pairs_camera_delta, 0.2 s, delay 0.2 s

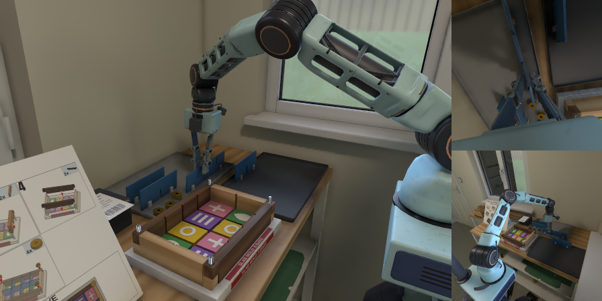R -77 49 991, -6 93 37, 89 22 -40, 18. Base. Camera 1237, 2 -94 -35

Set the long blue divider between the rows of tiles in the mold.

position x=+0 y=+0 z=+0 grip=-18 | base forward=+0 left=+0 turn_left=+0.0
